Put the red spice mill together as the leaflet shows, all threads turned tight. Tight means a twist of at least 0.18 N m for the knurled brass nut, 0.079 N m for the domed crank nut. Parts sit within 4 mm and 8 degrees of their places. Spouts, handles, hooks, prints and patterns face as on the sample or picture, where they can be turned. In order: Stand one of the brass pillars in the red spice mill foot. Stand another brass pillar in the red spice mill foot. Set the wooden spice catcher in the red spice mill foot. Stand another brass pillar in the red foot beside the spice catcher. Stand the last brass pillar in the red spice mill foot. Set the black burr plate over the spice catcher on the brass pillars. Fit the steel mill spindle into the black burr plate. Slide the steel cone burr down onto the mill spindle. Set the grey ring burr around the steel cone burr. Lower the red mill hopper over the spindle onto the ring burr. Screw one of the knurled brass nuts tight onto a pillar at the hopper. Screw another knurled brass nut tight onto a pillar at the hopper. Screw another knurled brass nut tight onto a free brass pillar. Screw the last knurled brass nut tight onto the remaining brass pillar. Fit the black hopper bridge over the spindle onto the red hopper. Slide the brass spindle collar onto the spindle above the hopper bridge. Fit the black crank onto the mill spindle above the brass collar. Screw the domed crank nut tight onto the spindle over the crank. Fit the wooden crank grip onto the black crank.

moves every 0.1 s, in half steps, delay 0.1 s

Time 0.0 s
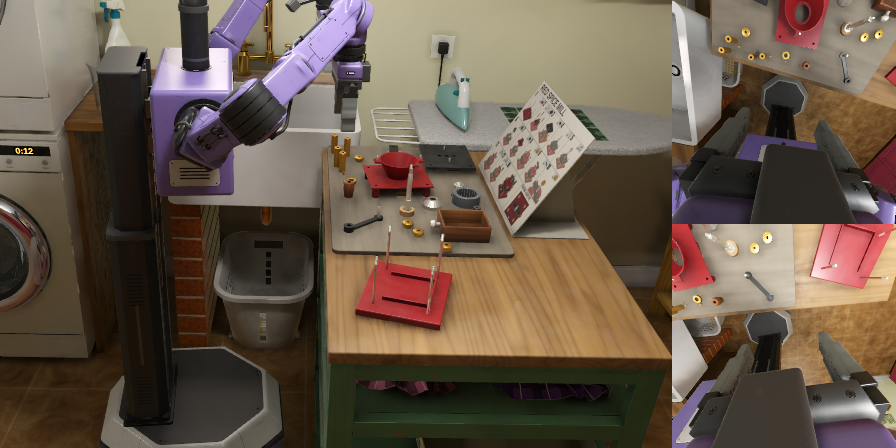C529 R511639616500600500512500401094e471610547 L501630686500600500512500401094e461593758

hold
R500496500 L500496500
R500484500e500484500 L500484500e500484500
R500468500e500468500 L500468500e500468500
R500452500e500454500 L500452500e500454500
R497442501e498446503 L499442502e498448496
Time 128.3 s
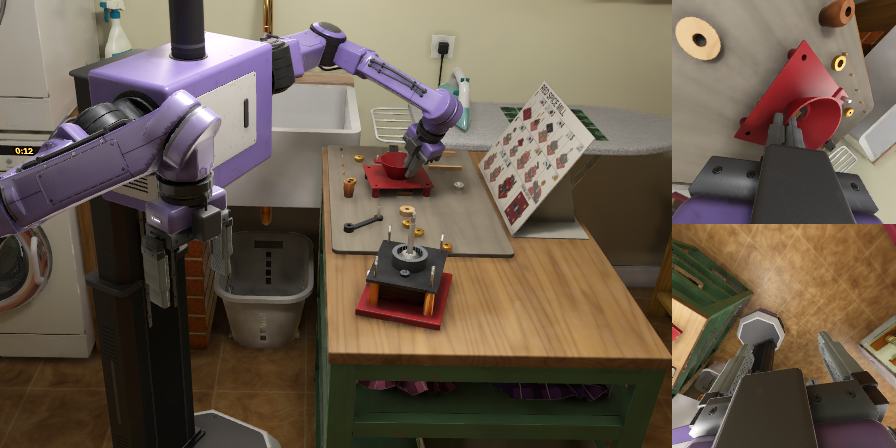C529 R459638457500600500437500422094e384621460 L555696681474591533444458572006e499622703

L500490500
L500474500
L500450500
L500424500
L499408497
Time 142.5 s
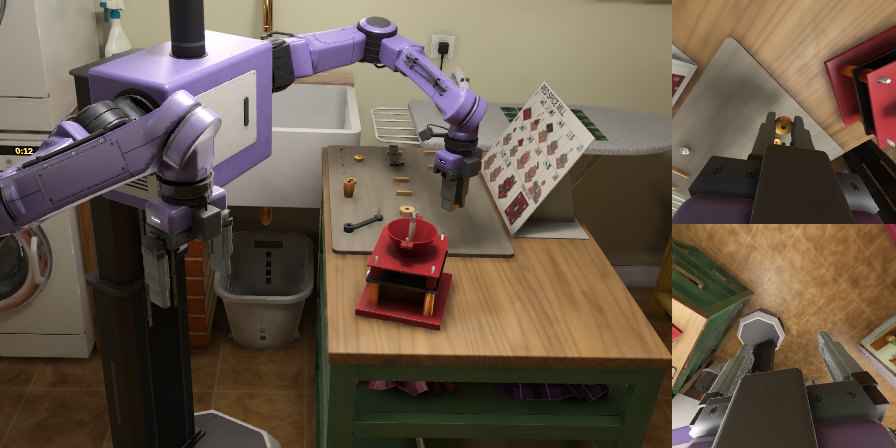C529 R459638457500600500437500422094e384621460 L572681609500600500420500439025e529612680

L491436463502468501500
L486450442500452500500
L478468418500432500500
L474482398500416500500
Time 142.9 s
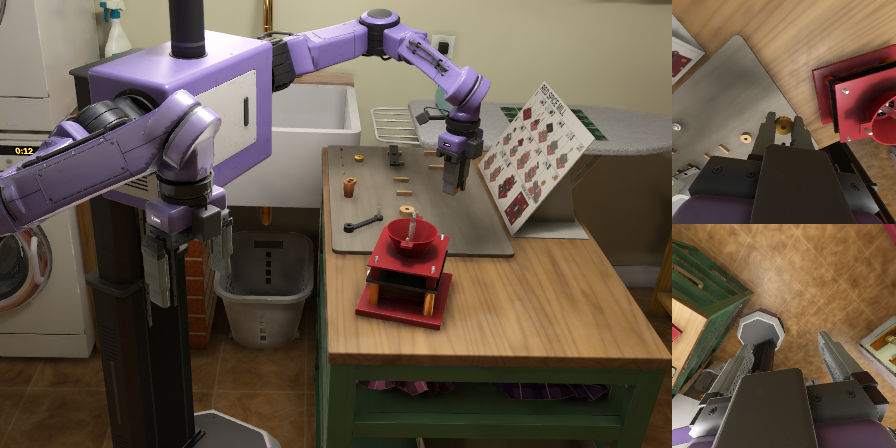C529 R459638457500600500437500422094e384621460 L570669602500600500436500423025e530607677

L470492383500402500500e536462411
L467496377498396499500e531464403
L467498374498392499500e525462394
L465498373497392501500e518456384
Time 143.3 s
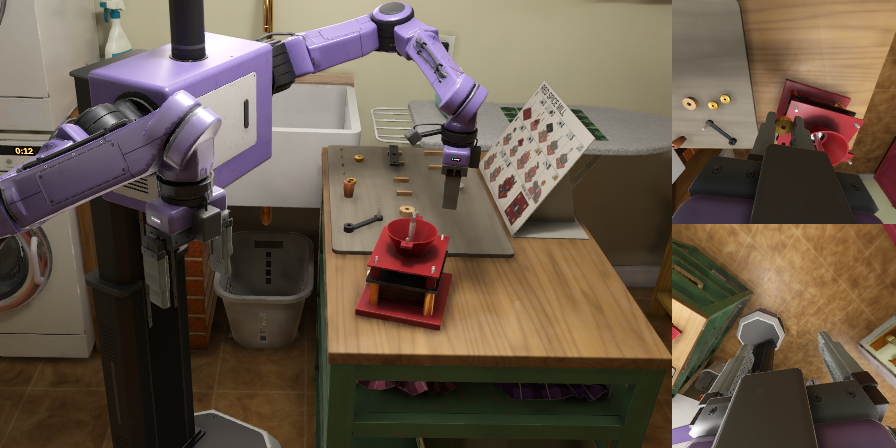C529 R459638457500600500438500422094e384621460 L564668581500600501492501400025e537600661

L465500373497392501500e509458379
L466502376498394499500e499464379
L471508389498406499500e493474389
L475514408498422499500e490486407
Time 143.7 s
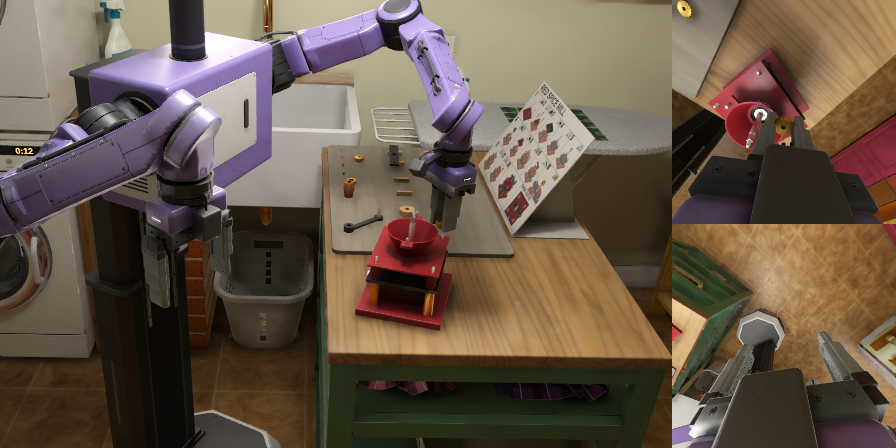C529 R459638457500600500437500422094e384621460 L558668558500600501557501418025e539592639

L484526441498450499500
L492534473498474499500
L500532493
L500524500
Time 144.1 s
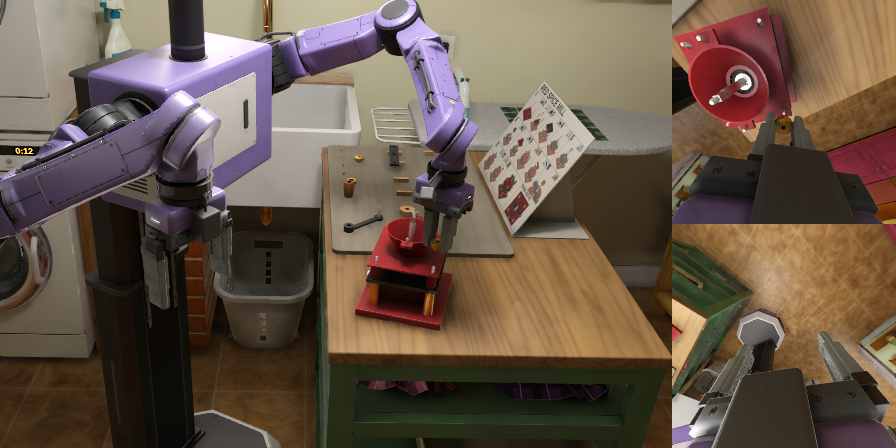C529 R459639457500600500437500422094e384621460 L555673547500600501578500438025e538591625

L502514501
L500508500
hold
hold
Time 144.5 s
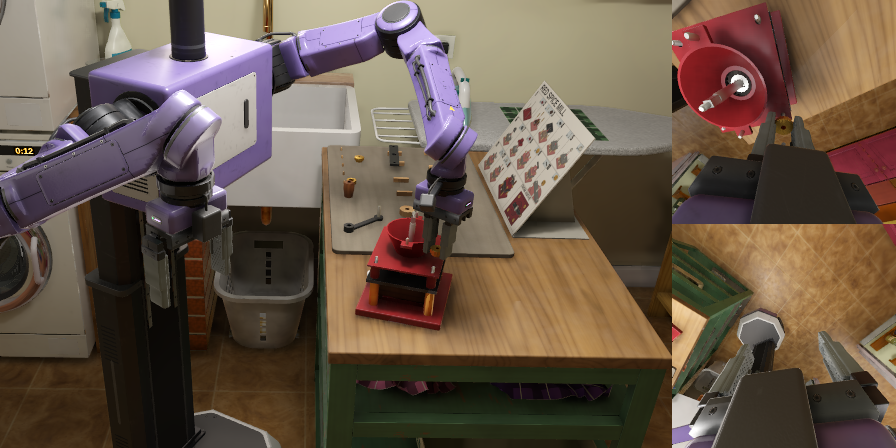C529 R459638457500600500437500422094e384621460 L555675547500600500579500438025e538592624

hold
hold
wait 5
L496512495
L492522490
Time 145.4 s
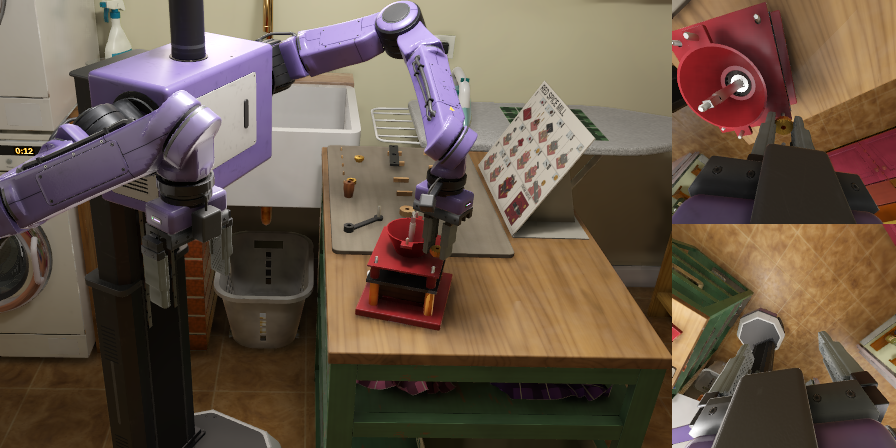C529 R459638457500600500437500422094e384621460 L555676547500600500579500438025e538592624

L491526492
L496524495e505516496
L498520499
L502518501
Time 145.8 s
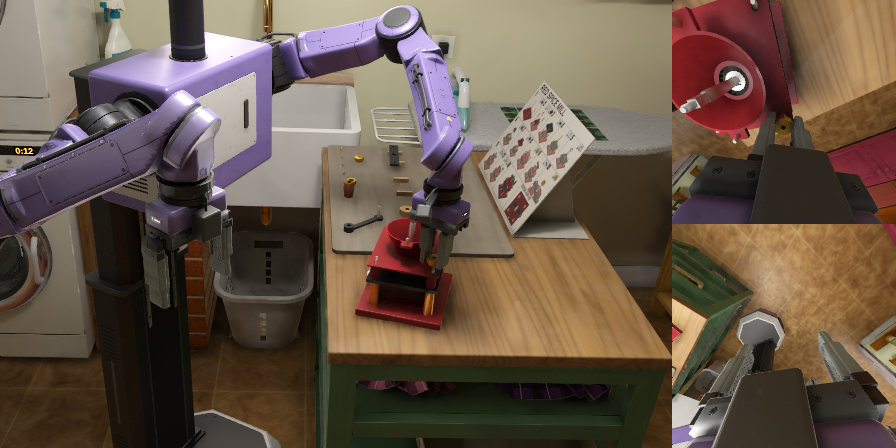C529 R459638457500600500437500422094e384621460 L554680546500600500578500438025e538594622

L502516501
L499516502
L498510499
hold
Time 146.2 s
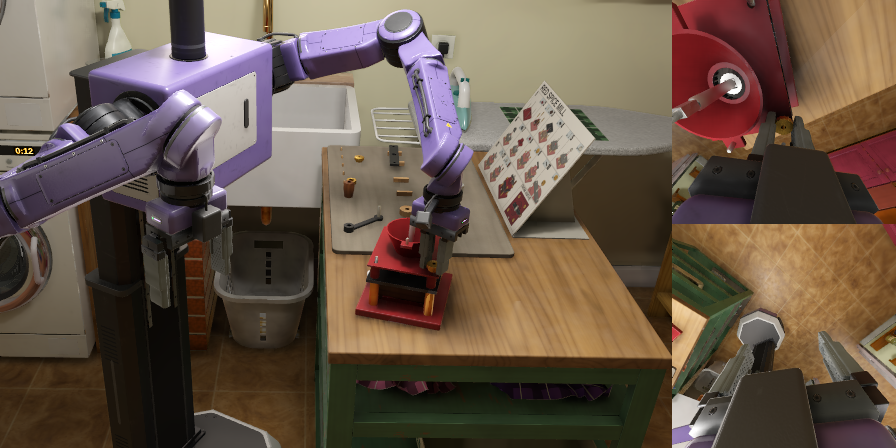C529 R459638457500600500437500422094e384621460 L555683546500600500579500438025e539596622

hold
hold
L498504499499508502504
L500504500499522502500
L498504499499558502500e508520510
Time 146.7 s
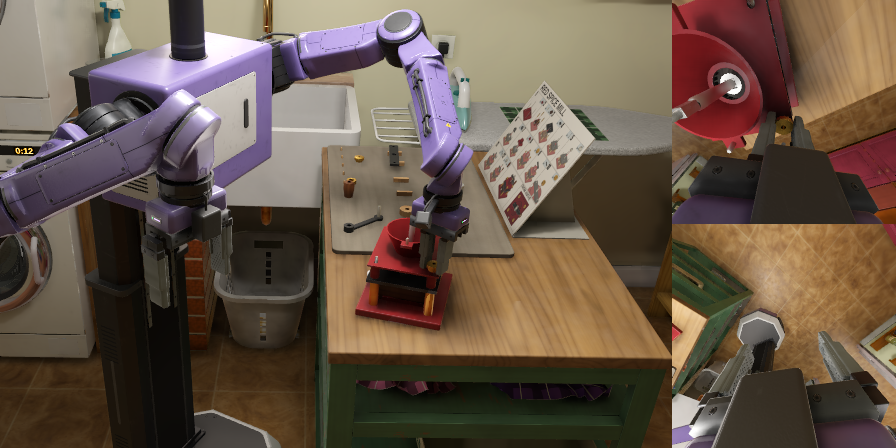C529 R459638457500600500437500422094e384621460 L555683546500600500578500437025e539596622

L497504501500594500500
L497504501500618500500e513538513
L497504501500626500500
L497504501500628500500e512542515
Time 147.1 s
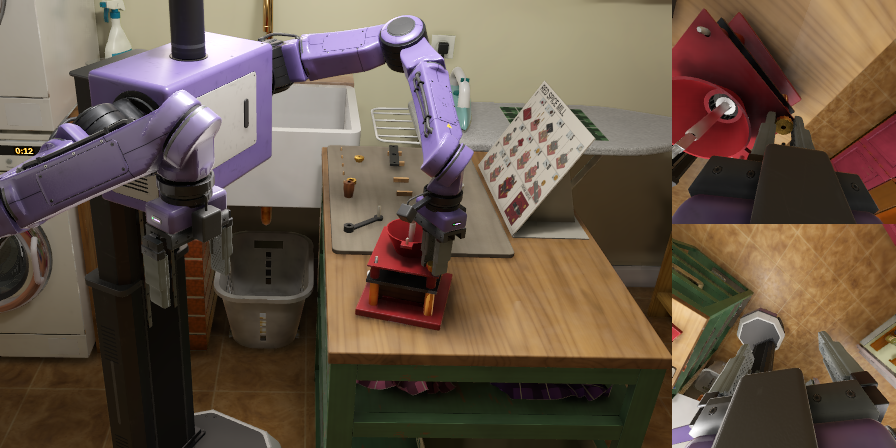C529 R459638457500600500437500422094e384621460 L555683546500600500538500408025e540600624

L497502501500628500500
L497502501502628501500e508540510
L499502502502628501500
L499502502502628501500e505536511
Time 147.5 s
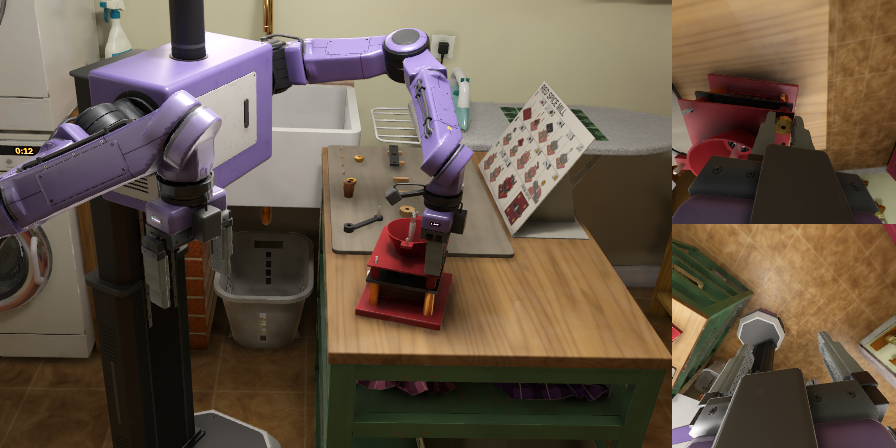C529 R459638457500600500437500422094e384621460 L555683546500600500460500408025e542606626

L499502502500622500500
L499502502500584500500
hold
hold
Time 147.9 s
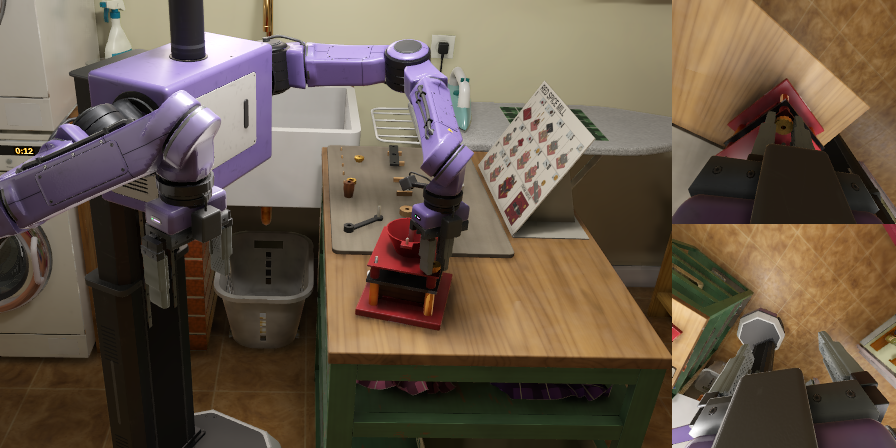C529 R459638457500600500437500422094e384621460 L554683546500600500409500458025e543612627

hold
hold
L499502502500502500510
L499502502500502500503
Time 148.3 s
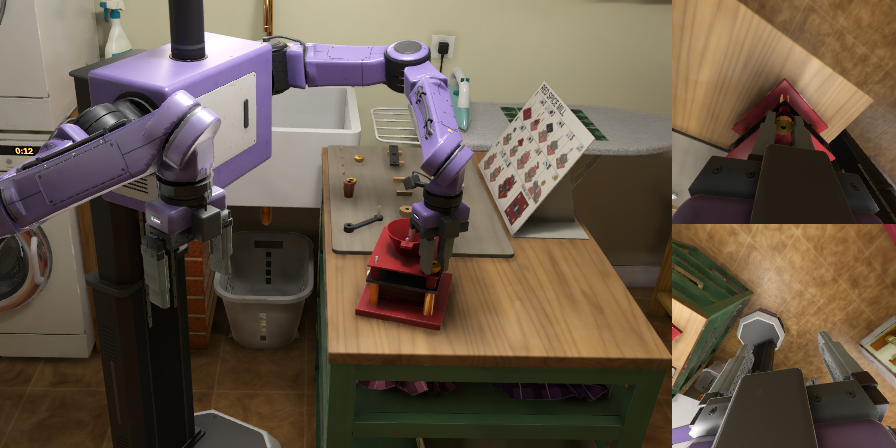C529 R459638457500600500437500422094e384621460 L554683546500600500407500462025e543612627

L499500509
L499500523e503504521
L494498527e503504528
L486500517
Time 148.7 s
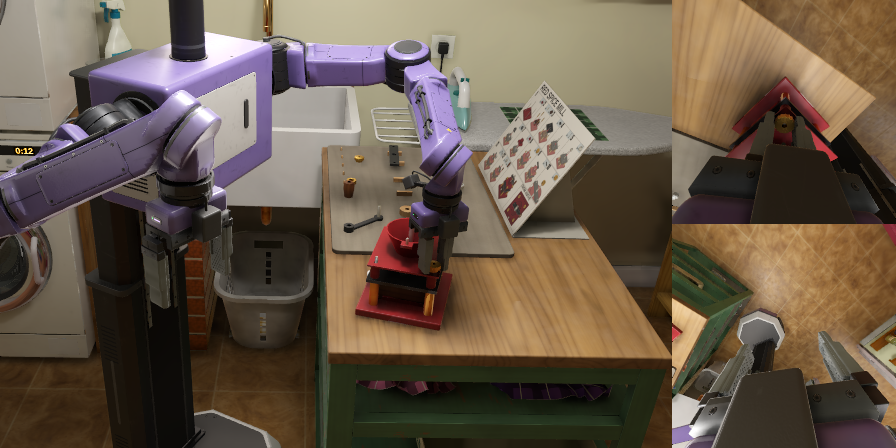C529 R459638457500600500437500422094e384621460 L554683547500600500407500463028e543612629

L493500488
L509500451
L520500441
L522500460
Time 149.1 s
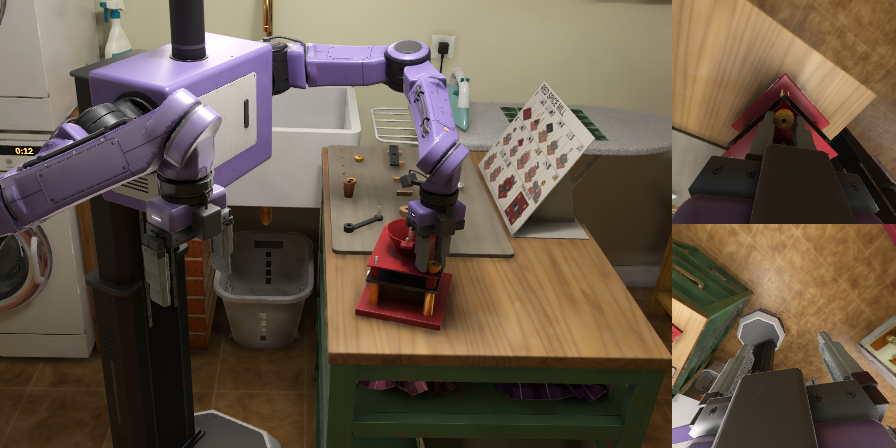C529 R459638457500600500437500422094e385621460 L554683547500600500407500463028e543612628

L509500504
L491500557e508500560
L475500570
L473498547
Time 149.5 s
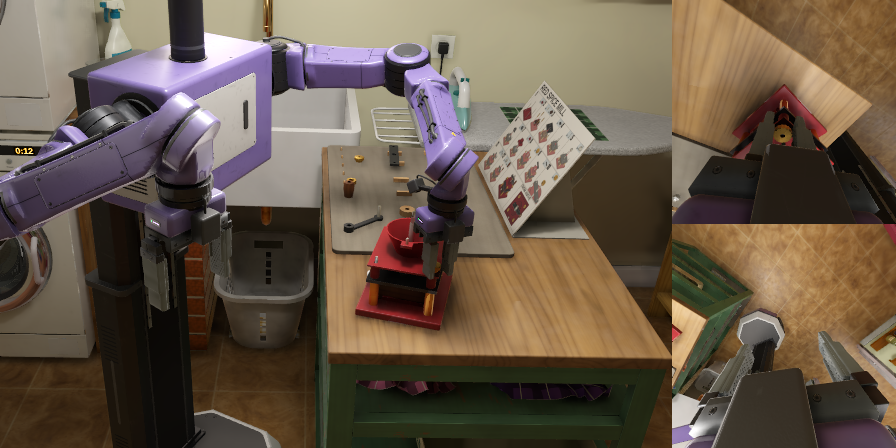C529 R459639456500600500437500422094e384621460 L555683544500600500407500463028e543613627

L488500497
L511500445
L522500431502500501500
L526500455e494510455
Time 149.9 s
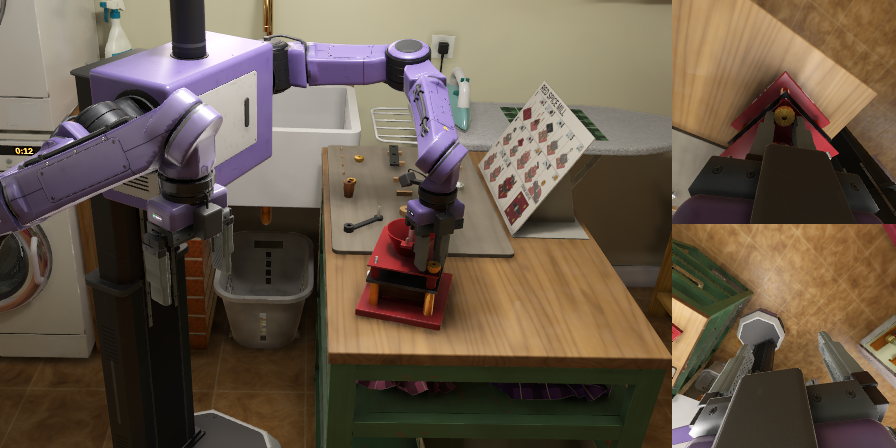C529 R460638457500600500437500422094e384621460 L554683547500600500407500463028e543612629

L511500505e501506506
L491500557e507500558
L475498570e508496568
L473498547
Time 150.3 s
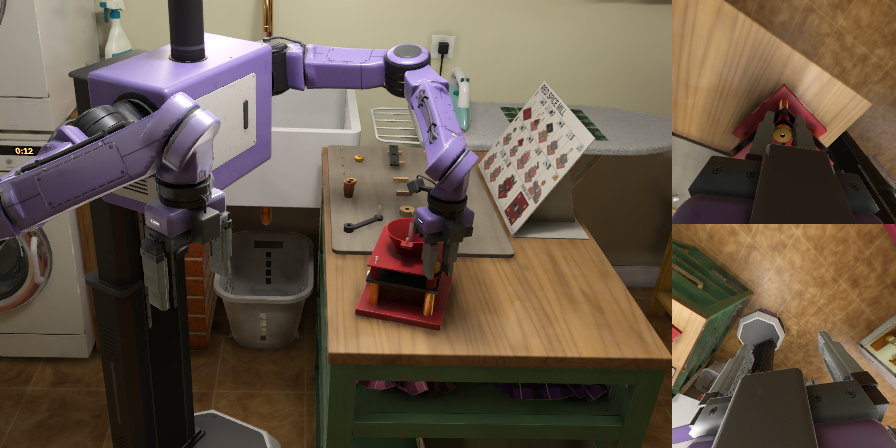C529 R459639456500600500437500422094e384621460 L555684544500600500407500463029e543613627

L489498498
L509500443
L522502431
L526500455
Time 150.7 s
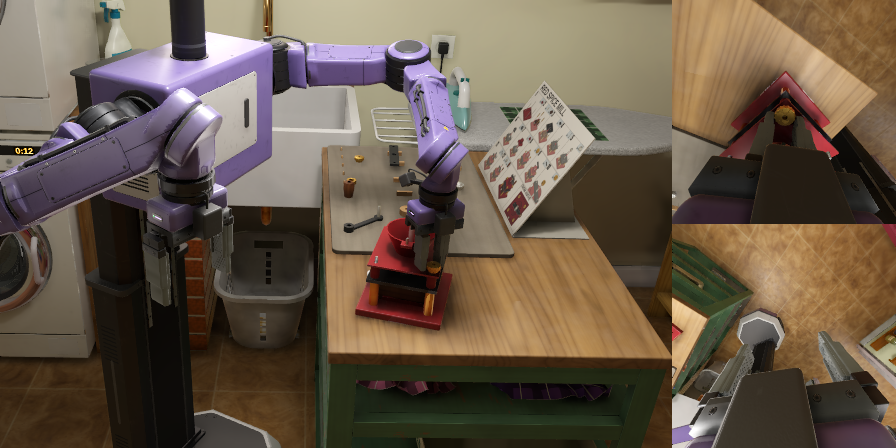C529 R460638457500600500437500422094e385621460 L554683548500600500407500463028e543612629

L511500505
L491498557e507498558
L476500568e508500568
L473500547
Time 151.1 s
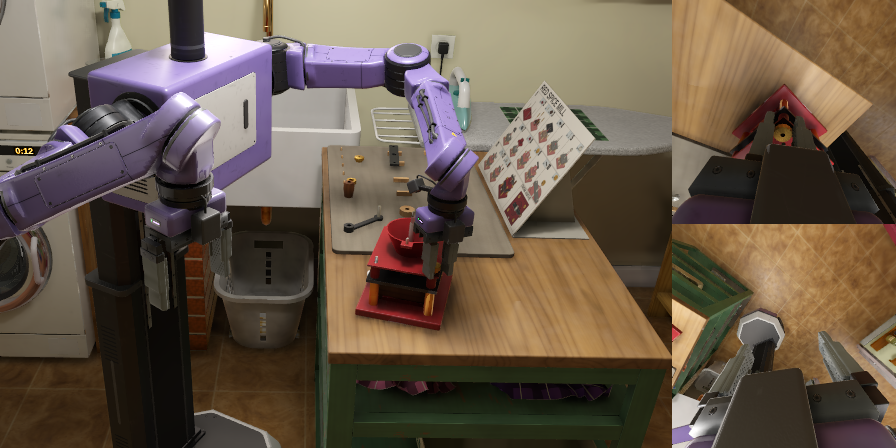C529 R459639456500600500437500422094e384621460 L555684544500600500407500463029e543613627

L488500497
L509500443
L522500431
L526500455
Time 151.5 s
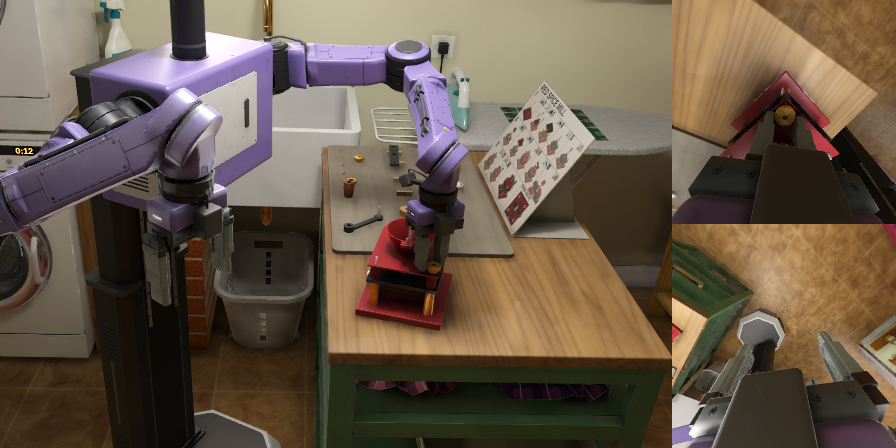C529 R460638457500600500437500422094e385621460 L553684547500600500407500463028e543612629

L511500505
L491500557e507498558
L476498568e508500568
L473498547e504498548
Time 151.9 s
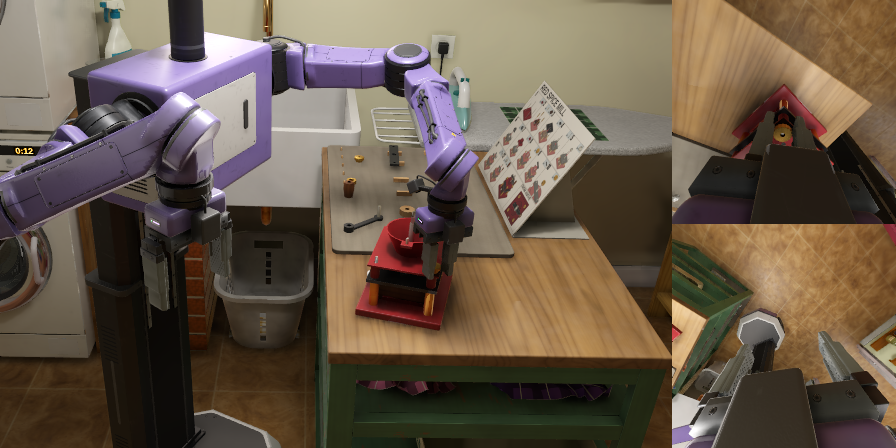C529 R459639456500600500437500422094e384621460 L555684545500600500407500463028e543613627

L489500495
L511500445
L522502431
L526500455
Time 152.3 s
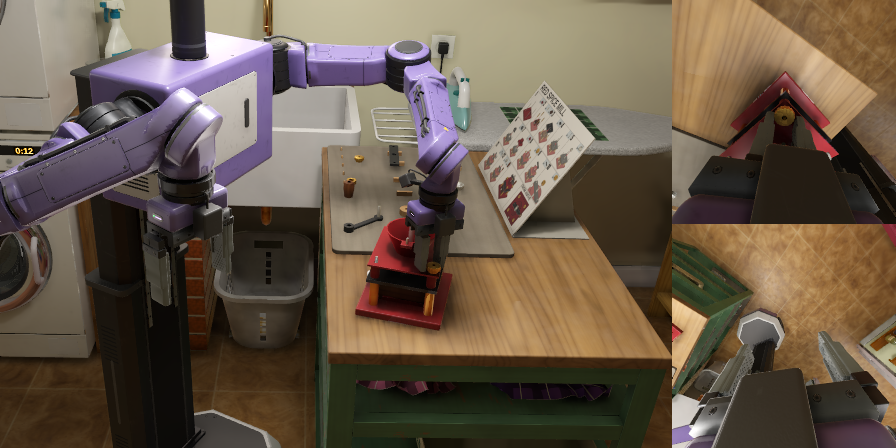C529 R460638457500600500437500422094e384621460 L554684547500600500407500463029e543613629

L511500505
L491498557e507496558
L475498565e507496565
L476498539e503496538
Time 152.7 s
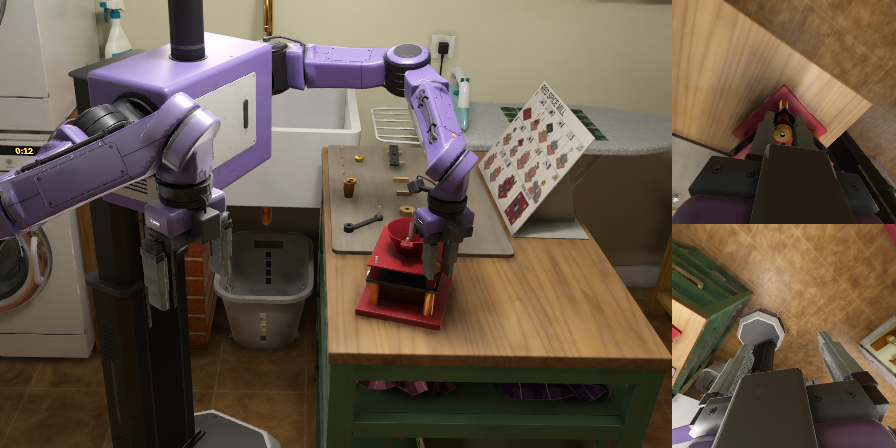C529 R459639456500600500437500422094e384621460 L555684544500600500407500463029e543613627

L490500501
L505502475
L513502473
hold
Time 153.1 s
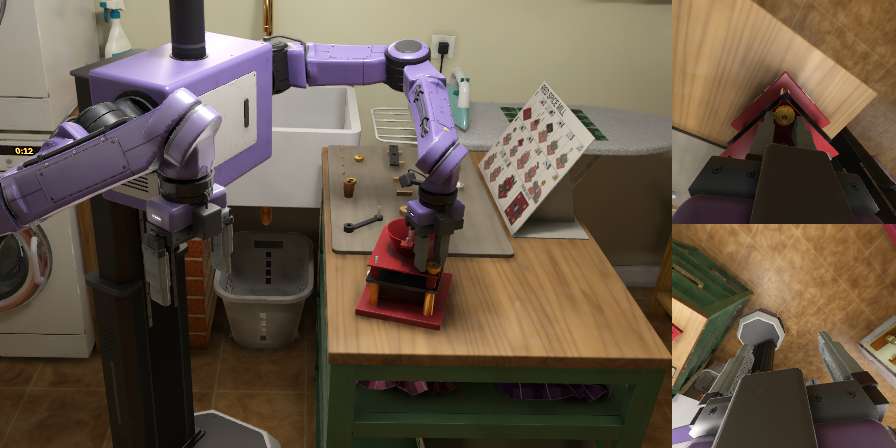C529 R459638457500600500437500422094e384621460 L553684548500600500407500463028e543612630

L503500495
hold
hold
hold
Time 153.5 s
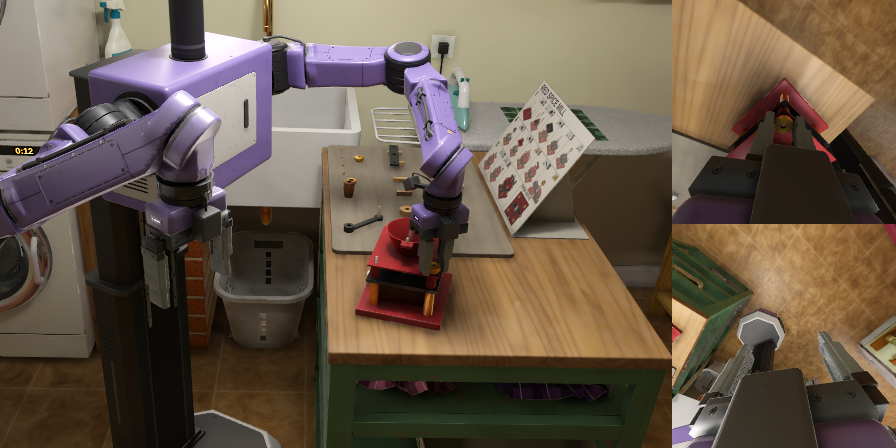C529 R459638457500600500437500422094e384621460 L554684546500600500407500463028e543612628

L500500514
L497500527
L489500524
L487500505e501504503
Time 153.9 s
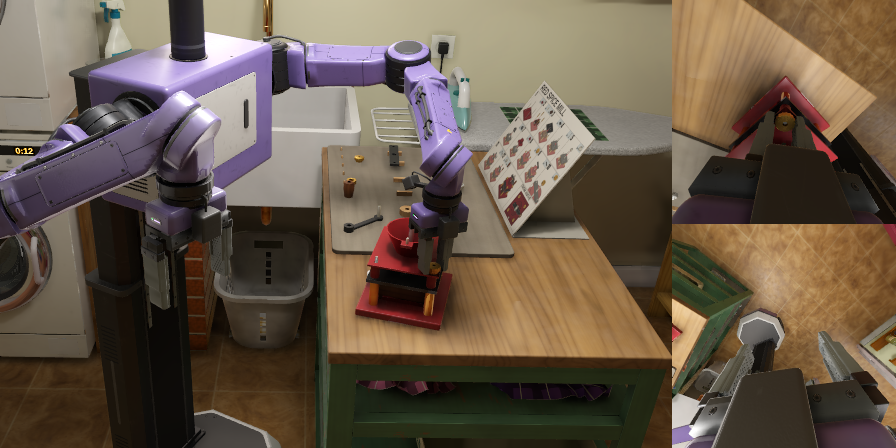C529 R459639456500600500437500422094e384621460 L554684548500600500407500463028e543612630

L501500469e498510467
L516500441
L523500448
L519500479
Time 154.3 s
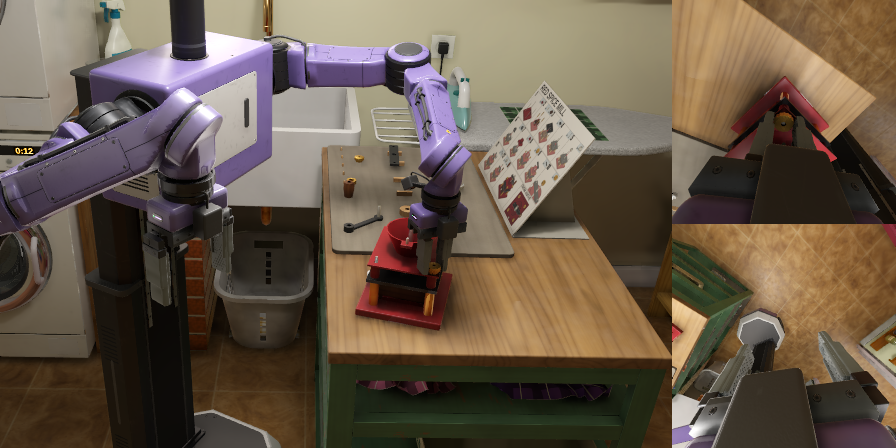C529 R460638457500600500437500422094e384621460 L554684545500600500407500463028e543613626

L500498532
L480498569
L471498560e505494557
L479498524e502500523
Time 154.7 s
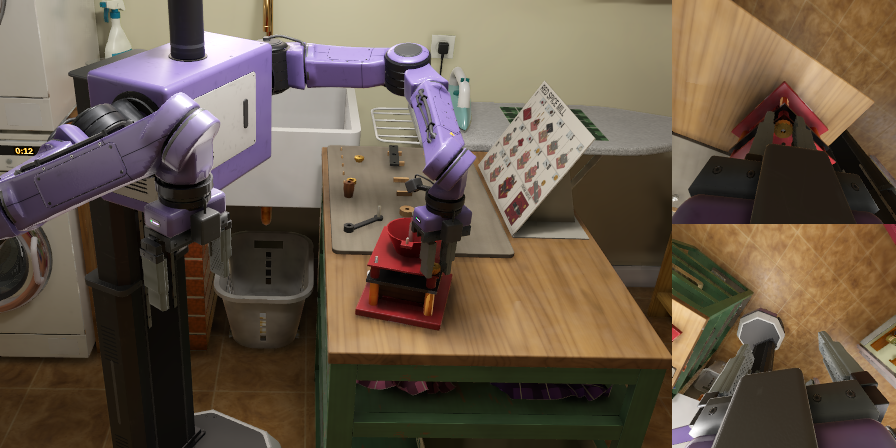C529 R459639456500600500437500422094e384621460 L554684546500600500407500463029e543612628

L498500470e498508467
L519500433e494510431
L526500440
L521500476
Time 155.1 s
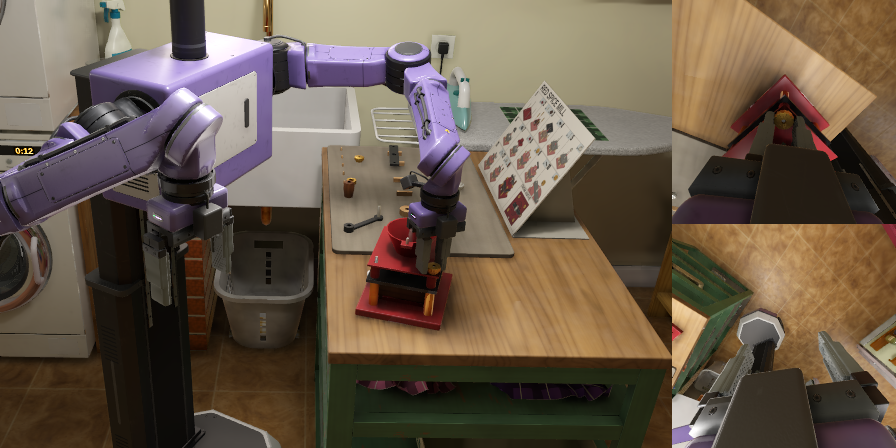C529 R460638457500600500438500422094e385621460 L554684546500600500407500463028e543613627

L502500530
L482500570
L473498561
L478500526
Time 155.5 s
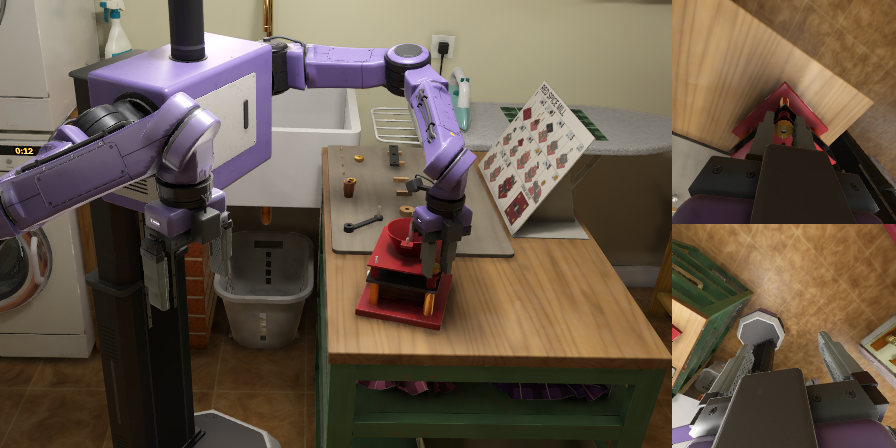C529 R459639456500600500437500422094e384621460 L555684546500600500407500463028e543613628

L498500470e498508467
L517502432e494516433
L527502439
L521500476
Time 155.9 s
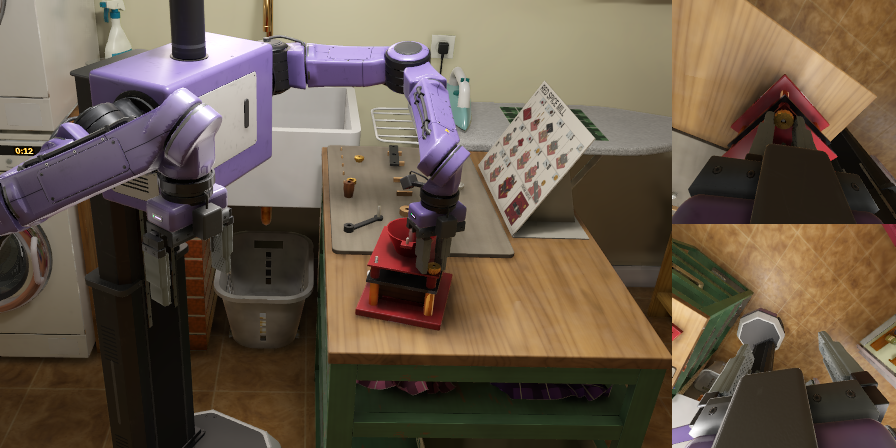C529 R459638457500600500437500422094e385621460 L554684546500600500407500463028e543613627

L502498530
L482498570
L473500561
L478500526
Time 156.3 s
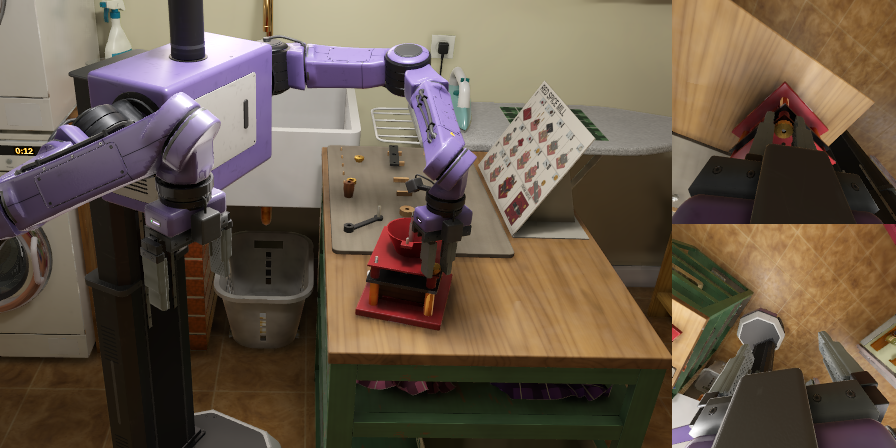C529 R459639456500600500437500422094e384621460 L555684546500600500407500463028e543613628

L498502470e498508467
L517500432e494514431
L526500440
L521500476
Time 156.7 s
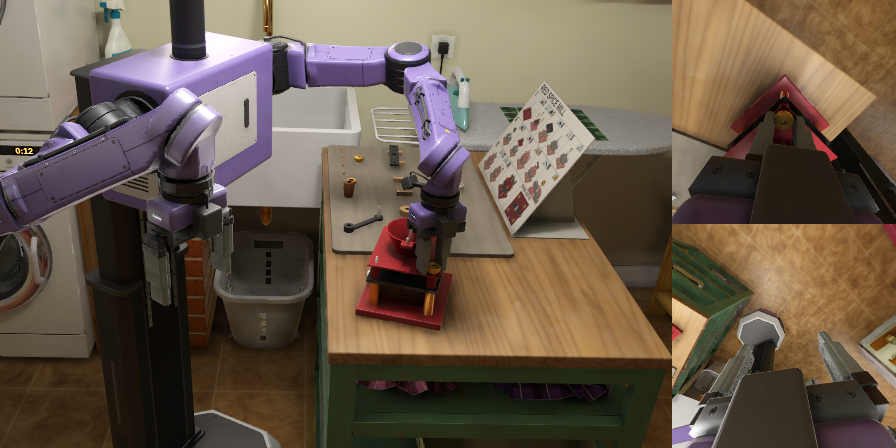C529 R459638457500600500437500422094e385621460 L554684546500600500407500463028e543613627

L502500530
L483500568
L474500557
L480500523e502502518
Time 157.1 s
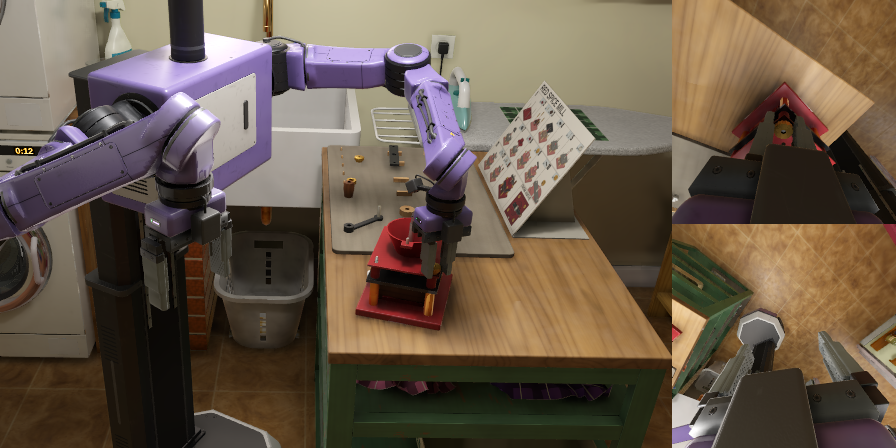C529 R459639456500600500437500422094e384621460 L555684546500600500407500463028e543613628

L497500486
L510500471
L511502476
hold
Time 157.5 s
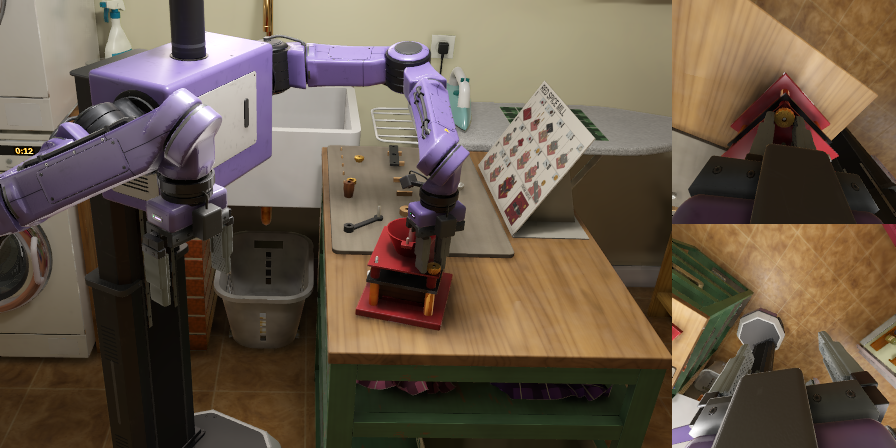C529 R459638457500600500437500422094e384621460 L554684547500600500407500463028e543613629

hold
L501498503
hold
hold
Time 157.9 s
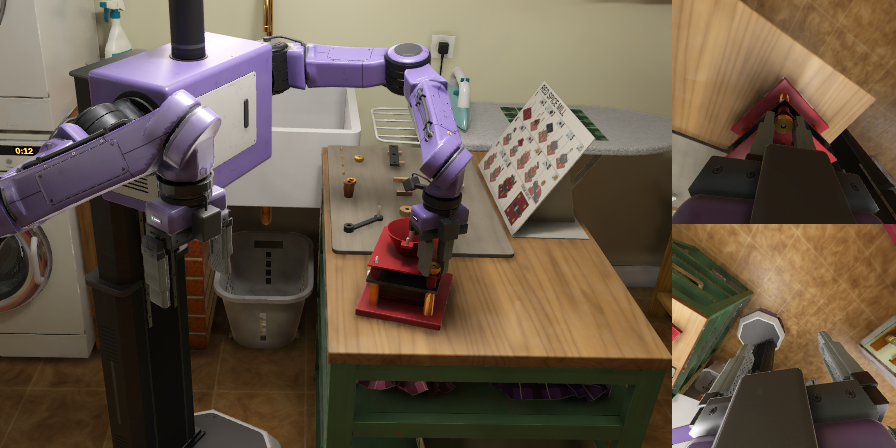C529 R459638457500600500437500422094e384621460 L554684546500600500407500463028e543613628

hold
L501500498
hold
L500500500
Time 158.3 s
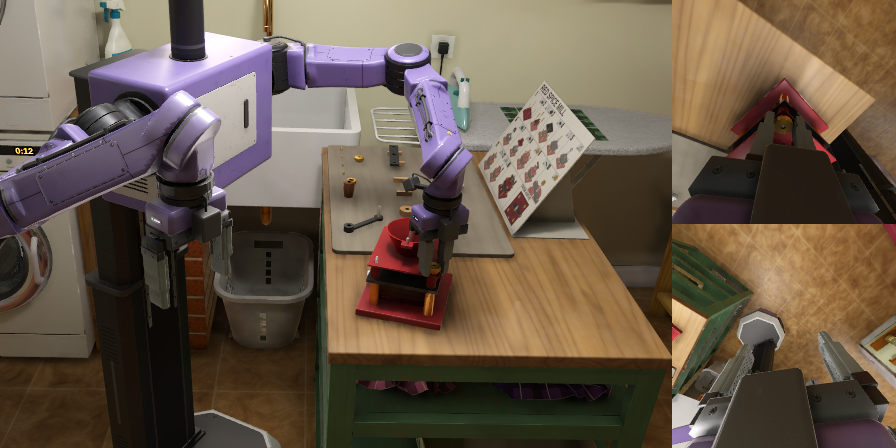C529 R459638457500600500437500422094e384621460 L554684546500600500407500463028e543613628

hold
hold
L500500500500536500494
L500500500500574500500e502522501
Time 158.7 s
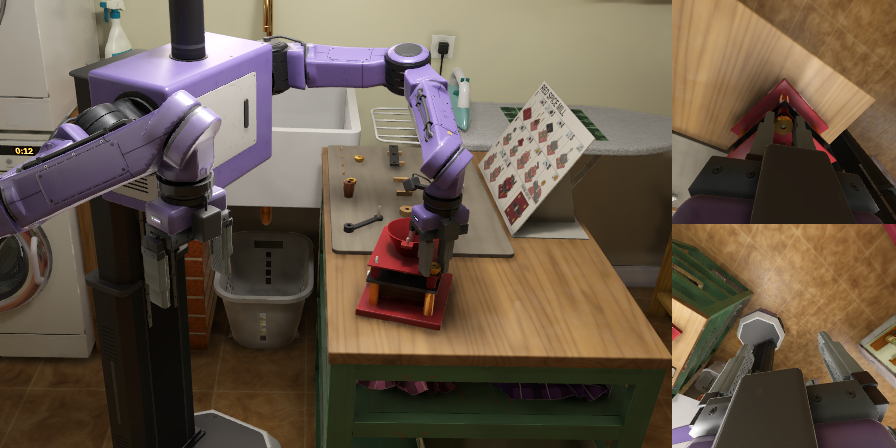C529 R459638457500600500437500422094e384621460 L554684546500600500407500464028e543613627

L498500499500606500494
L500500500500622500500e499534504
L500500500500630500500
L500500500500632500500e499534504
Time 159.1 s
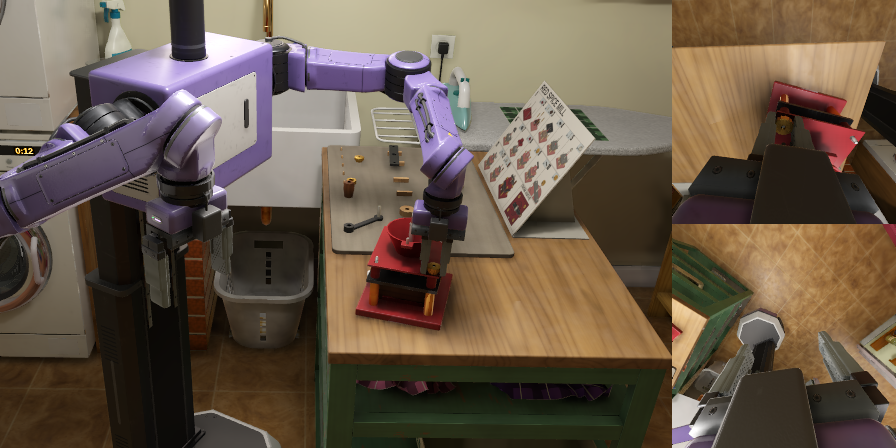C529 R459638457500600500437500422094e384621460 L554684546500600500404500528025e543617628

L499500502500634500500
L500500500500636500494e498530506
L500500500500636500494
L500500500500628500500e497532501
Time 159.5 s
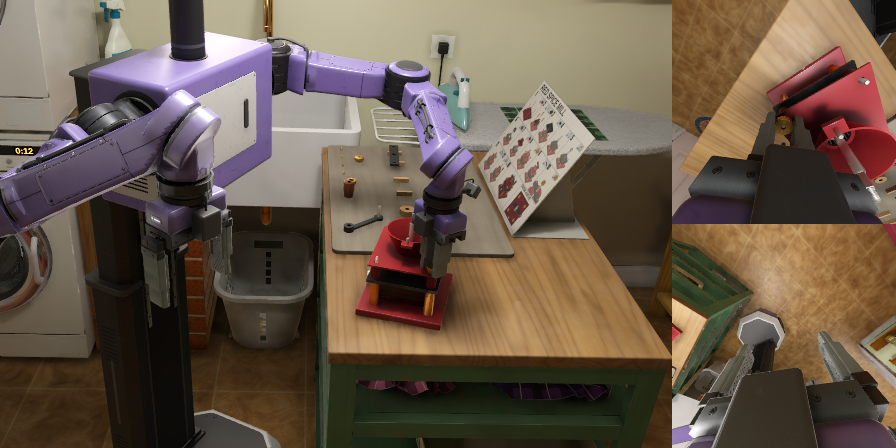C529 R459638457500600500437500422094e384621460 L554684546500600500457500590026e543622629

L500500500500594500500
L500500500500556500500
L500500500500526500500
hold
